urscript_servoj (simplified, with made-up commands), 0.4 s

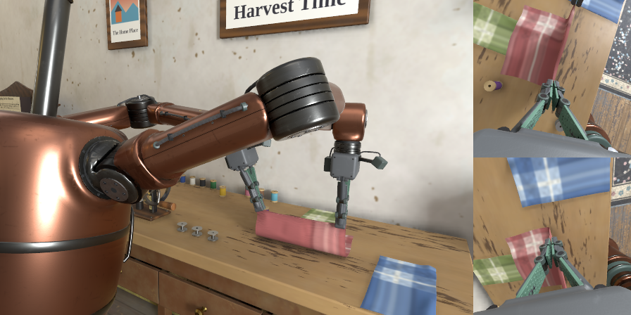R joints 42 115 -32 108 112 -82 100, 493 -593 105, 0 0 -100, -100 -8 0, 2. L joints 118 8 -75 88 95 -65 22, 478 -359 107, 4 -38 -92, -99 -11 0, 1. Torso joints 216. Camera -314 -763 407, 84 51 -18, 52 -85 2
right: servoj([0.7280, 2.0105, -0.5639, 1.8781, 1.9634, -1.4239, 1.7487])
right: rq_move(252)
left: servoj([2.0677, 0.1405, -1.3110, 1.5285, 1.6507, -1.1340, 0.3859])
left: rq_move(252)
set_torso([0.216])

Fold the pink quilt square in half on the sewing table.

right: servoj([0.8923, 1.6534, -0.4803, 1.6658, 1.7102, -1.7225, 1.7850])
right: rq_move(255)
left: servoj([2.0381, 0.1251, -1.3120, 1.3245, 1.6727, -1.1443, 0.2430])
left: rq_move(255)
